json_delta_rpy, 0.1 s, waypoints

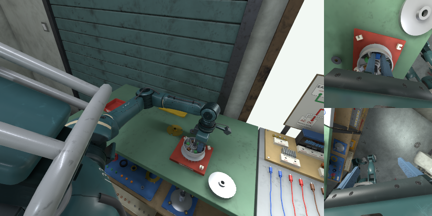R 384 -317 322, 0 0 -100, 0 -100 0, 110. L 486 278 75, 0 0 -100, -63 -78 0, 16. Base. Camera 202 -155 633, 17 80 -58, 98 -18 4

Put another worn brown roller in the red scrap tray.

{"right": {"position": {"x": -0.1, "y": 0.2, "z": 0.6}}, "left": {"position": {"x": 0.0, "y": 0.0, "z": 20.0}, "rotation": {"roll": 0.1, "pitch": -0.4, "yaw": -0.2}}, "base": {"forward": -0.1, "left": -0.5, "turn_left": 0.1}}
